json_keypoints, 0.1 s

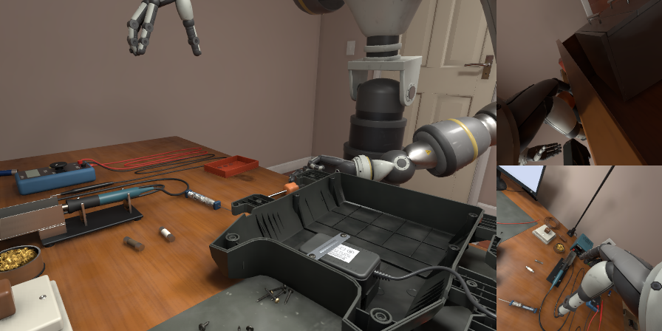R 593 -69 279, 0 0 -100, 100 0 0, 81, tips 13 -10 103, 18 89 104, 3 90 105, -11 90 102, -24 88 86. L 351 26 8, 98 -10 -17, 10 99 -1, 53, tips 13 -6 105, 18 -72 105, 5 -73 105, -8 -34 56, -18 -33 50. Camera 836 427 254, -61 -73 -30, -77 63 1
{"right": {"points": [593.3, -68.7, 399.0, 542.9, -68.6, 279.0, 643.5, -68.8, 278.9], "thumb": [12.5, -10.3, 103.3], "index": [17.8, 89.0, 104.3], "middle": [3.3, 89.6, 105.3], "ring": [-10.6, 89.9, 102.2], "little": [-23.7, 87.8, 85.8]}, "left": {"points": [233.8, 38.0, 28.8, 355.0, 62.6, 7.6, 347.8, -10.5, 8.5], "thumb": [12.8, -6.2, 104.7], "index": [18.1, -72.0, 105.2], "middle": [5.2, -72.6, 105.0], "ring": [-8.4, -33.6, 55.7], "little": [-18.3, -33.0, 50.4]}}

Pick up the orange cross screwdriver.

{"right": {"points": [593.8, -68.9, 399.2, 543.4, -68.8, 279.2, 644.0, -68.9, 279.2]}, "left": {"points": [238.7, 36.6, 32.0, 359.2, 54.6, 11.0, 353.4, -4.4, 11.1], "thumb": [12.8, -18.2, 103.7], "index": [19.1, -66.0, 105.2], "middle": [5.2, -66.6, 104.1], "ring": [-8.4, -33.6, 53.7], "little": [-17.3, -33.0, 48.4]}}
